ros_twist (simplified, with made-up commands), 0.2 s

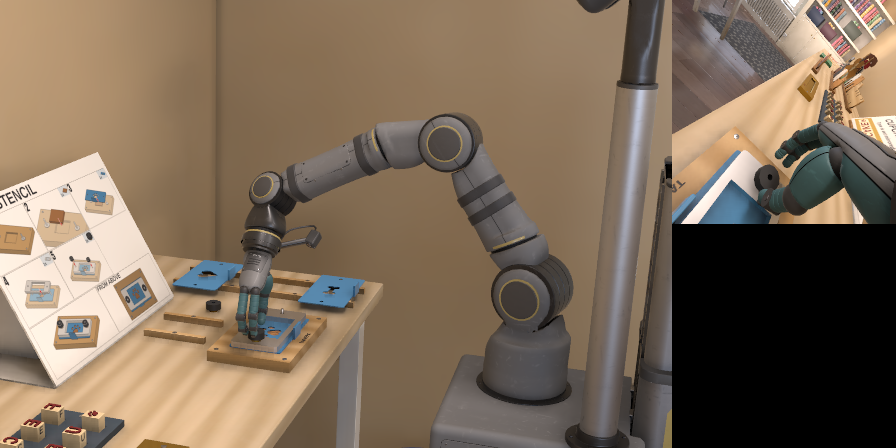R 488 67 910, 0 -1 -100, 4 100 -1, 37, tips 13 15 105, 20 64 106, 6 64 105. Base. Camera -50 1587 1549, 25 -93 -28, -96 -27 4

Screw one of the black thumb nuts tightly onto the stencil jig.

twist: {linear: {x: 0.000, y: -0.002, z: -0.003}, angular: {x: 0.00, y: 0.03, z: 2.11}}
gripper: {position: 0.037}
thumb: {thumb_x: 0.000, thumb_y: 0.000, thumb_z: 0.000}
index: {index_x: 0.000, index_y: 0.000, index_z: 0.000}
middle: {middle_x: 0.000, middle_y: 0.000, middle_z: 0.000}
cmd_vel: {linear: {x: 0.000, y: 0.000}, angular: {z: 0.00}}
